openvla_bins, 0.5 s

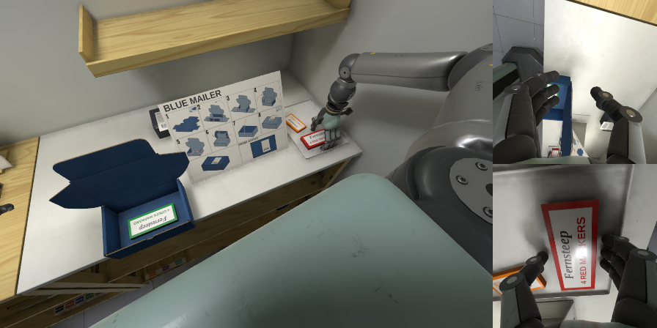R 316 -117 838, 1 53 84, 40 77 -49, 84, tips 0 -53 145, 23 49 146, 0 49 146, -23 49 146. L -545 74 419, 0 47 88, -51 -76 41, 49, tips 0 34 145, 23 -33 146, 0 -33 146, -23 -33 146. Base. Head -29 58. Camera 669, 0 -53 -85

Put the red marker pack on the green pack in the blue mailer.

128 127 126 128 128 128 117 128 131 128 128 122 128 128 122 128 128 123 128 128 128 128 128 128 128 101 128 128 128 128 128 128 128 128 128 128 128 128 128 128 128 128 128
